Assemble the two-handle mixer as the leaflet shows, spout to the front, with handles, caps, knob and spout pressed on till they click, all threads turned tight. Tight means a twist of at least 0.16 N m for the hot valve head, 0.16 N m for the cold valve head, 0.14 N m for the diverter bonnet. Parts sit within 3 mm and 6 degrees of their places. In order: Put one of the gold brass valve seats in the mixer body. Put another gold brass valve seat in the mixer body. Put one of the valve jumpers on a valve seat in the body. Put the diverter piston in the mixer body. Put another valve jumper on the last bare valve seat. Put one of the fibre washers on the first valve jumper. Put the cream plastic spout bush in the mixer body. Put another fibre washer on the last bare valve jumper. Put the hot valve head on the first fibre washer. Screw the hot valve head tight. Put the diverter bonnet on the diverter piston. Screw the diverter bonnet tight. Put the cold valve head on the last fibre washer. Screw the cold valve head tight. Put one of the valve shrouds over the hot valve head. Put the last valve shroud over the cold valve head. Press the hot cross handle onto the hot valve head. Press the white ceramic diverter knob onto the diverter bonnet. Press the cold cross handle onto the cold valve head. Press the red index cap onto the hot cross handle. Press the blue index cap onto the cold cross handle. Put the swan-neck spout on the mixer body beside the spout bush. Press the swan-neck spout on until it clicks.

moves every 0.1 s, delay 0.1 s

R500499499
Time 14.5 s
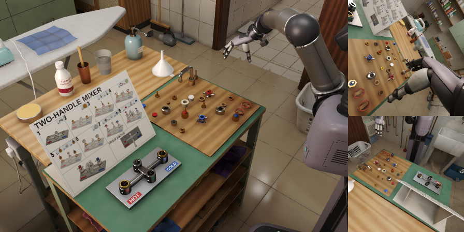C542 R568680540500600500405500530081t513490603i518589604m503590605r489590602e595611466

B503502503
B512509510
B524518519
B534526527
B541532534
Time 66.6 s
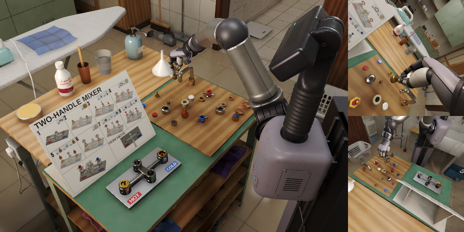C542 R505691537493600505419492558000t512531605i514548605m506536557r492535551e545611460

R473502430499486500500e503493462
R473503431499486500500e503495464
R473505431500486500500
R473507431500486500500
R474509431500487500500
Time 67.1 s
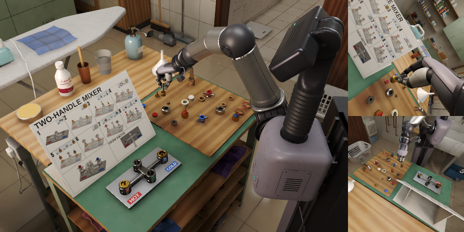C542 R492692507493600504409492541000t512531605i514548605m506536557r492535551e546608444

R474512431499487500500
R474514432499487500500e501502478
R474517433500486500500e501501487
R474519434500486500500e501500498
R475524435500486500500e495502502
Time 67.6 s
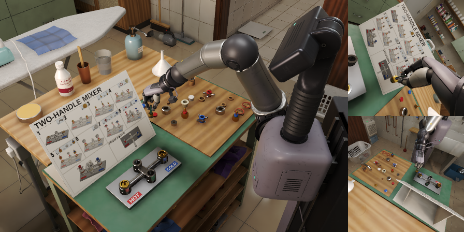C542 R481697480492600502403492524000t512531605i514548605m506536557r492535551e546608433

R475529437499486500500e487508499
R477536442499486500500e477516495
R480542449500487500500e471522493
R486543463500488500500e470523496
R492539476500491500500e472522500
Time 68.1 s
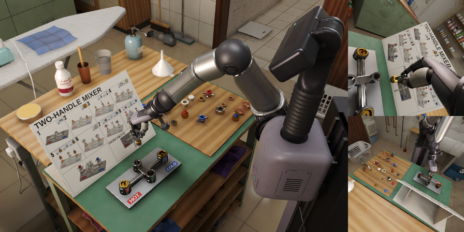C542 R472709457492600501400492505000t512531605i514548605m506536557r492535551e540612432

R497527488500494501500e481516501
Re489509501
R500505498
hold
hold
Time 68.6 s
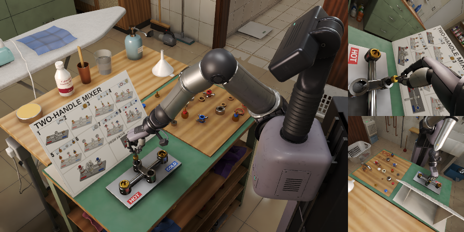C542 R469720451492600500400492497000t512531605i514548605m506536557r492535551e533618432

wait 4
R501499500
hold
hold
R501501500
R501503500
R502505500
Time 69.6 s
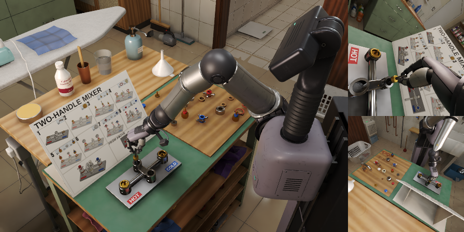C542 R469720451492600500400492497000t512531605i514548605m506536557r492535551e533618432

R502506500500500499500e497503505
R503507500e497503507
R502507500e496503507
R502506500e497502506
Re498501507
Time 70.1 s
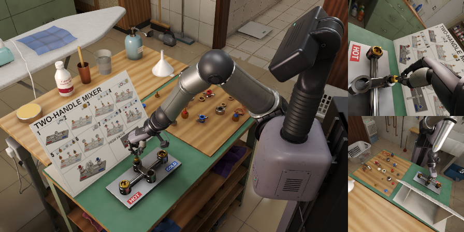C542 R470723451492600500400492497000t512531605i514548605m506536557r492535551e532619433

R501502499
R501501499t501506498m500501499r500500499e499499508
R501501499e499500506
R500501499
R500501499
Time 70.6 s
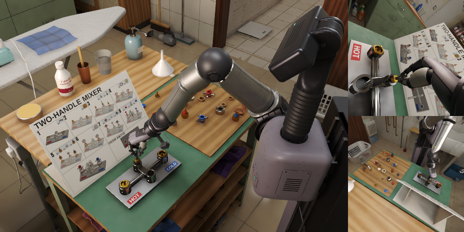C542 R470724451493600500400493497000t513532605i514548606m506537557r492535551e531619436

R500501499
R501501499
R501502500
R501504500
R500499499
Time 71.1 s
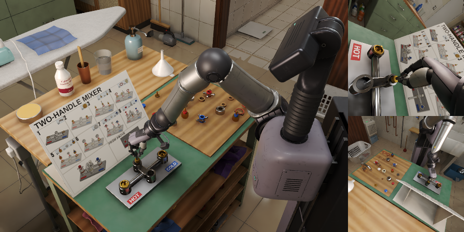C542 R470724451492600500400492497000t513532604i514549606m506537556r492535550e531620436

R501499499t501504499
hold
hold
hold
hold
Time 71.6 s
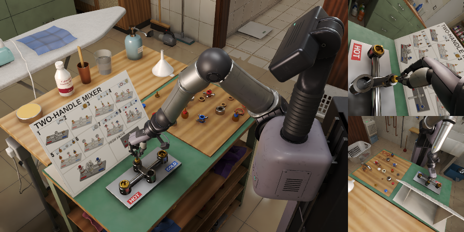C542 R470724451493600500400493497000t513532605i514549606m506537556r492535550e531620436

R500499500
R500497500
R500496500
R500496499
R501497499
hold
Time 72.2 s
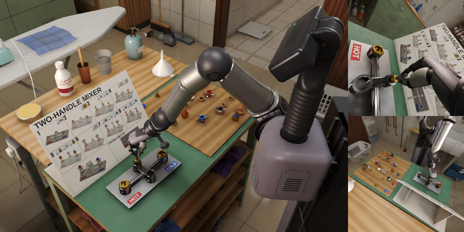C542 R470724451493600500400493497000t513532605i514548606m506537556r492535550e531619436

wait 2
R500499499
R499499499499500501500
R499500499
hold
R500501500
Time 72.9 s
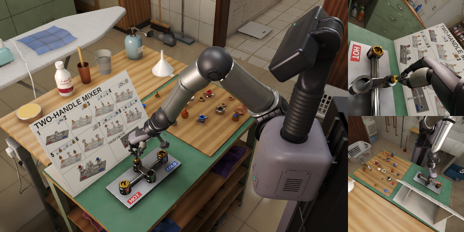C542 R470724451492600499400492497000t513532605i514548606m506537556r492535550e531619437

R500501499
R500501499
R500501499
R501501499
R501501499
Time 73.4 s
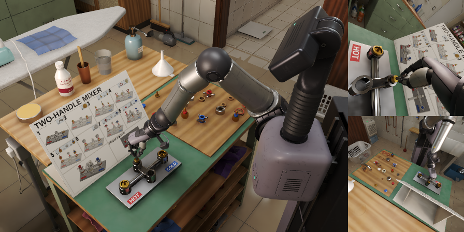C542 R470724451492600499400492497000t513532605i514548606m506537556r492535550e531620436

R501502499
R501504500
R501506500
R500507499
R500507499
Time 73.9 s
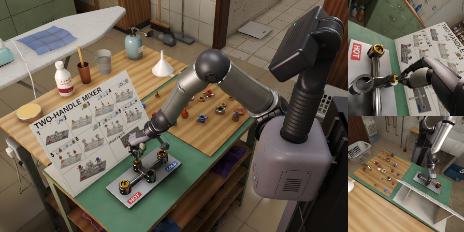C542 R470726451492600499400492497000t513532605i514548606m506537556r492535550e530621436

R500507499
R501507499
R501507499
R501505499
hold
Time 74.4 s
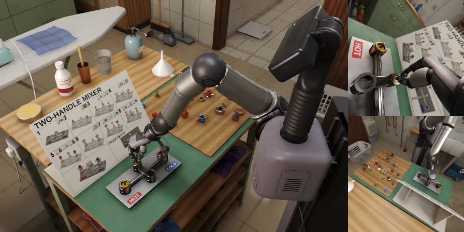C542 R470729451492600499400492497000t513532605i514548606m506537556r492535550e528623435

hold
hold
Rt500504499
Rt500502499i500497499
Rt500499500i500501500
Rt500499500i500502500
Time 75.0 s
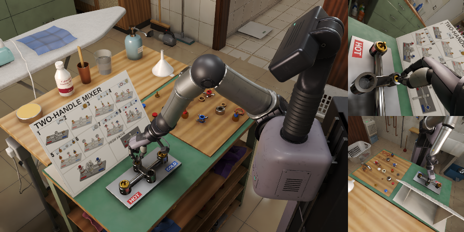C542 R470730451492600499400492497000t513531605i514548606m506537556r492535550e527624435

Rt500497500i500503500
Rt500496500i499504500
Rt500495500i499504500m500500502r500500502
Rr500499503
Ri500501500m500501503r500499504
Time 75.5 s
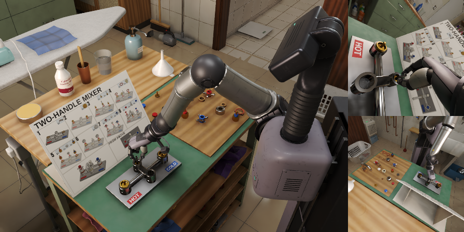C542 R470730451492600499400492497005t513527605i513553606m506537557r492535551e527624435

Rm500500502
Rr500500502
Rm499500502
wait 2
R501486502m500500501
R504474508
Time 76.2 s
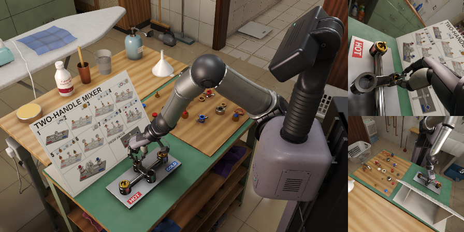C542 R470730451492600499400492497008t513525605i513554606m505538561r492534555e527624435

R512473525500502500500m500499501
R521481545500505500500
R526489560500507500500e512488539
R527495567500508499500e511493543
R525497570500508499500
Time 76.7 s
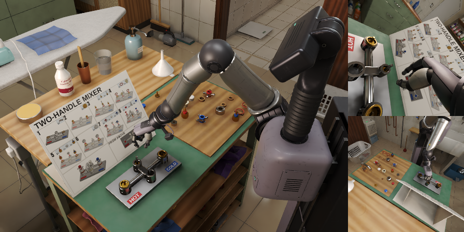C542 R475722463492600499400492501007t513525605i513554606m505537562r492534555e533617445

R524499572501508499500
R521500573501508500500
R518500574501509500500
R515501574500509500500
R513501575500509500500e517513549
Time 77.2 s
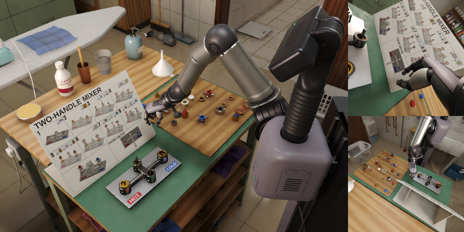C542 R484721491492600500401492511007t513525605i513554606m505537562r492534555e539617465

R510502575501508499500
R507502576501508499500
R504503576501508499500
R501504576501509500500
R498505576501509500500
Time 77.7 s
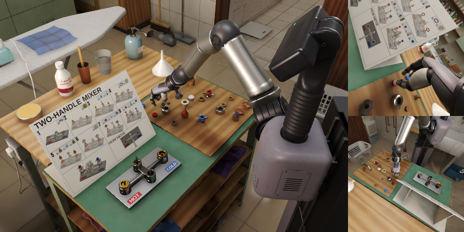C542 R487722518492600501403492521007t513525605i513554606m505537562r492534555e544623482

R495506575501509500500
R493508574501508500500
R490510570501508500500
R491512559501507500500
R492514544501506500500
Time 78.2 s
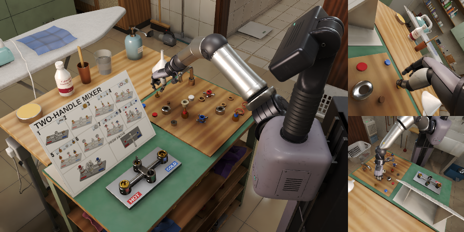C542 R485725552493600502406493534007t513525605i513554606m505537562r492534555e537641490

R494510526
R497506512
hold
R500500500500501501500
hold
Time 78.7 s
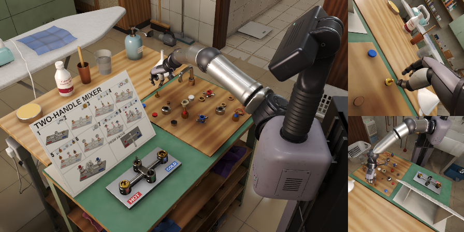C542 R483729563494600503408493538007t513525605i513554606m505537562r492534555e535654495

hold
R500509499
R500519499
R501527499
R501528498
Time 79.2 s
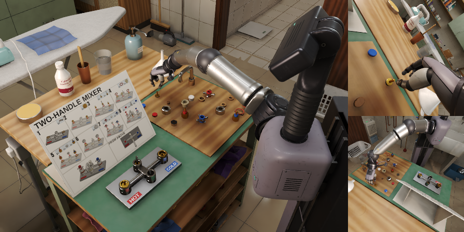C542 R483731563493600503408493539007t513525605i513554606m505537562r492534555e535656495

R501522498
R501515498
R500508499
hold
hold
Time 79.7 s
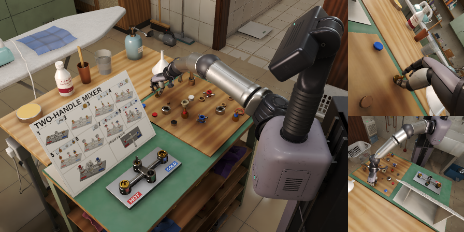C542 R483741563493600503408493539007t513525605i513554606m505537562r492534555e535662496

Rt500505500i500495500
Rt500506500i500494500
Ri501494500
Rt500506500i501494500
Rt500505500i501494500
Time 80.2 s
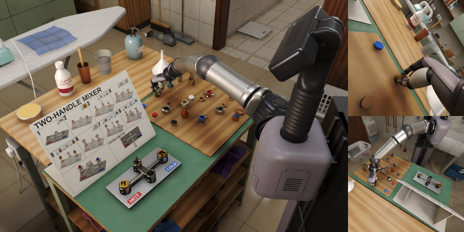C542 R483741563493600503408493539000t513530605i513549606m505537562r492534555e535662497

Rt500503499i500496499
Rt501504498i501494498m500500498r500500499
Ri501495498m500500497r500500498
Ri501498498
Ri500499499m500500497r500500498
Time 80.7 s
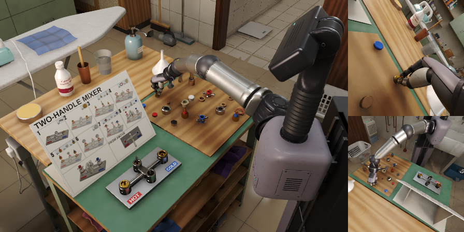C542 R483741563493600503408493539000t513529605i514545606m505537561r492534555e535662497

hold
hold
Rt500505498r500501498
hold
hold
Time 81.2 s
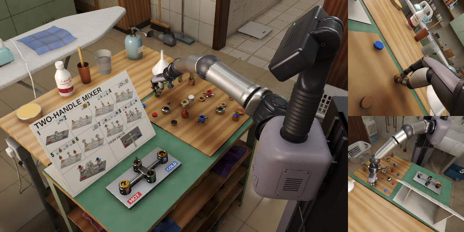C542 R483741563493600503408493539000t513531604i514547606m505537558r492534552e535662497

hold
R500498498
hold
hold
Ri501495498
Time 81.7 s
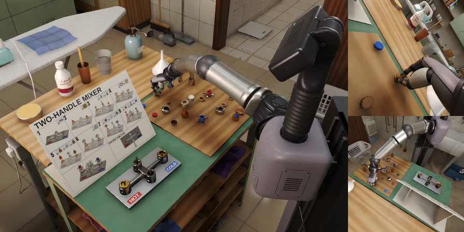C542 R483741563493600503408493539000t513531604i514547606m505537558r492535551e535662497

hold
hold
hold
R501484495e503484501
R502471489500499500500e504467496
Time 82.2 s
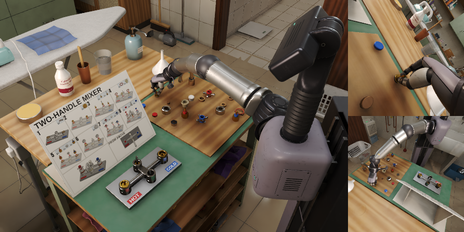C542 R483741563493600503408493539000t513531604i514547605m505537558r492535551e535662496

R503463472500495501500e505448488
R505463453500491500500e506439483
R507469438500488500500
R508475430500486500500
R509481426500485500500
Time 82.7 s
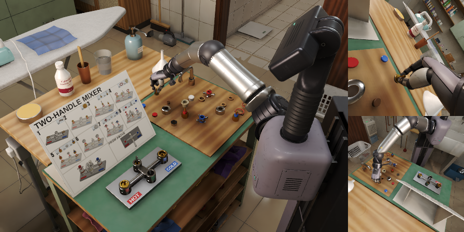C542 R483731554492600503406492534000t513531604i514547605m505537558r492535551e537643492

R509485424500485500500
R509489423500485499500e519462482
R509491423500485499500
R509493422499484499500
R509494422499484500500
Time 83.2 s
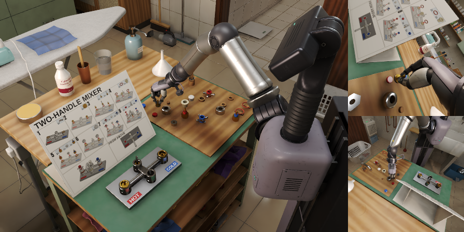C542 R486724523492600502401492513000t513531604i514547605m505537558r492535551e544625485

R509495422499485500500
R508496423500485500500
R508497423500485500500
R508499423500485500500
R509500424500485499500t501504500
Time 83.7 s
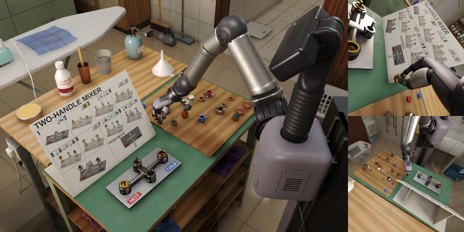C542 R489722492492600500401492493000t513531604i514547605m505537558r492535551e547616476

R509502427499485499500
R508503437499487499500
R506505450499489500500
R504504468500493500500
hold
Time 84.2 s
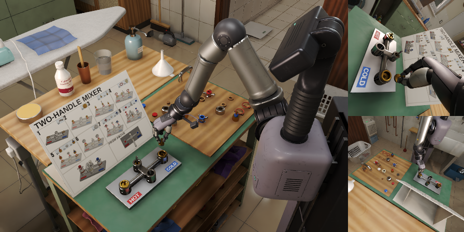C542 R492722467492600498403492475000t513531605i514546605m505537558r492535551e543613463

hold
hold
hold
hold
R500501499
R501503499
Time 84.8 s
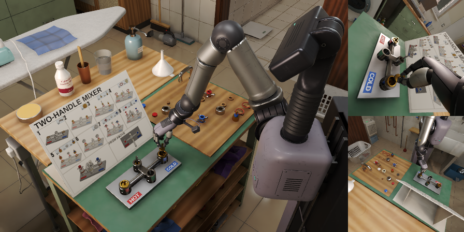C542 R492723462493600498405492471000t513531605i514546605m505537558r492535551e542613461

R501505500
R501506500
R500507500
R500507499
R500507499
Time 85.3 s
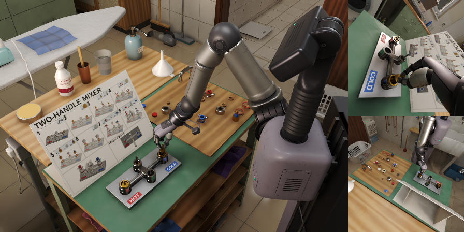C542 R493725462493600498405492471000t513531605i514546605m505537558r492535551e540614461

R500507499
R500506499
R500504499
R501504499
R501503499t501505498i500497499
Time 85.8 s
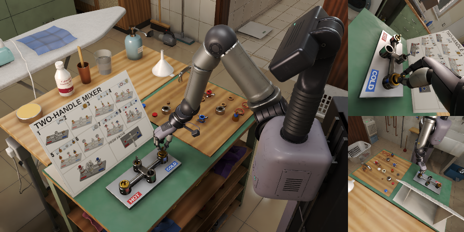C542 R493728462493600498405492471000t513531605i514546605m505537558r492535551e538616461

R500503499
R500503499
R500505499
R501506499
R501506499
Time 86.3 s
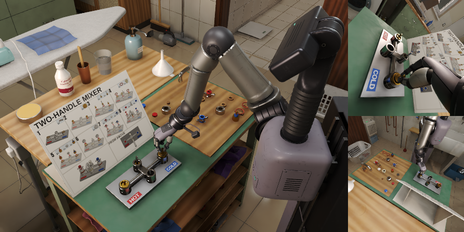C542 R493730462493600498405492471000t513531604i513547605m505537558r492535551e536617461

R500504499
R500502499
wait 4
Rt500503499
Rt500501500i500499500
Rt500499500i500501500
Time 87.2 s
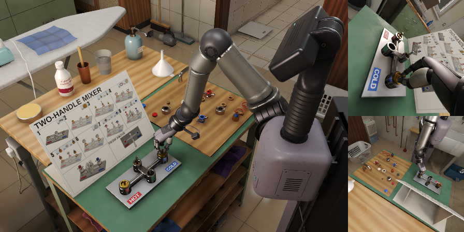C542 R493732462493600498405492471000t513531604i513547605m505537558r492535551e534619461

Rt500498500i500502500
Rt500497500i499503500
Rt500496500i499505500
Rt500496500m500500502r500499502
Rm500499503r500499503
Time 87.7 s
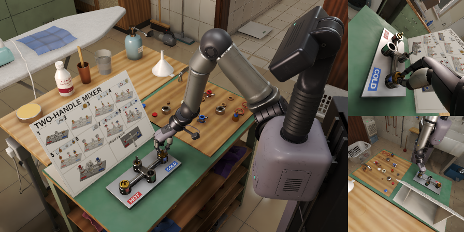C542 R493732462493600498405492471003t513528605i513550606m505537558r492535551e534619461

Ri500502500r500499504
Rm500500502
Rm500500502
hold
Rm500500501
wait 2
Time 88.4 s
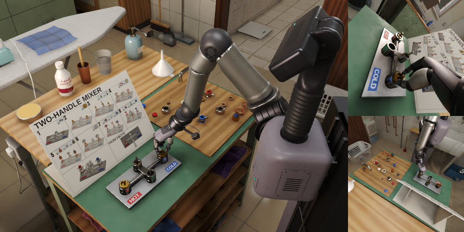C542 R493732462493600498405492471007t513525605i513553606m505536562r492534555e534619461

R501488499
R501478499
R501471499
R501471499
R500479499
hold
